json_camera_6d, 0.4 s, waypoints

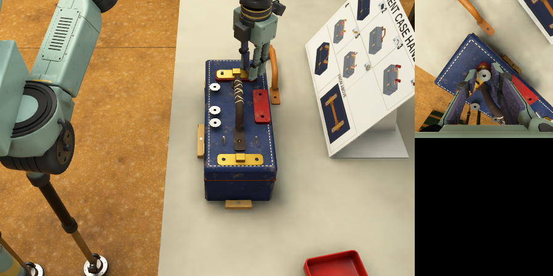R 103 -169 993, 1 62 78, 65 59 -48, 28. Base. Camera 1639, -1 -62 -78
{"arm": {"position": [0.103, -0.169, 0.993], "rotation": [0.758, -0.516, 0.399, 0.652, 0.586, -0.480], "gripper": 0.028}, "base": [0.000, 0.000, 0.000]}

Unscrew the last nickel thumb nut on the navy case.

{"arm": {"position": [0.104, -0.169, 0.993], "rotation": [1.000, -0.016, -0.002, 0.011, 0.782, -0.623], "gripper": 0.030}, "base": [0.000, 0.000, 0.000]}
